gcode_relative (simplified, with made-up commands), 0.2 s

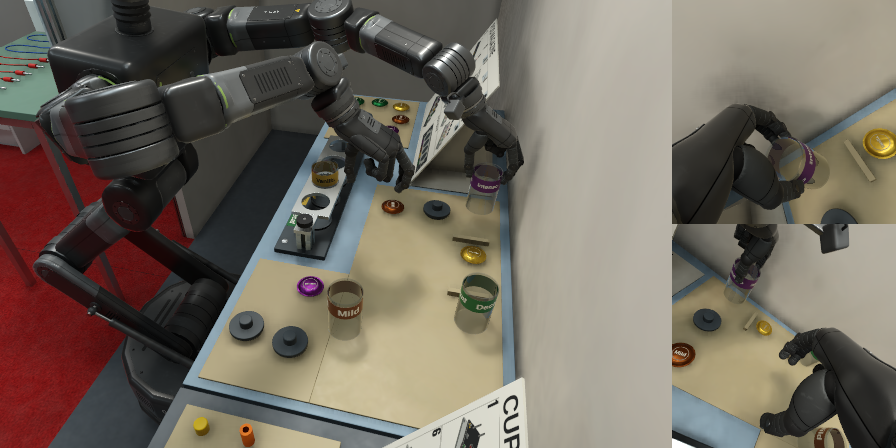R 525 -117 173, 0 2 -100, 100 1 0, 70, tips 15 4 124, 24 89 126, 7 90 125, -10 41 66, -21 39 59. L 725 24 125, 0 0 -100, -100 -1 0, 48, tips 15 -15 124, 24 -79 125, 6 -79 125, -10 -43 56, -22 -42 51. Base. Camera 630 -805 660, -19 74 -65, 97 25 0

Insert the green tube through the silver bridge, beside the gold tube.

T1 G91 G1 X36.3 Y-28.6 Z-4.8 A-0.4 B0.2 C0.1 S70.5
T2 G91 G1 X-0.1 Y-0.4 Z0.2 A0.0 B0.0 C0.0 S33.9
T2 M100 (thumb) 1.6 0.0 0.0
T2 M100 (index) -1.1 1.1 -0.1
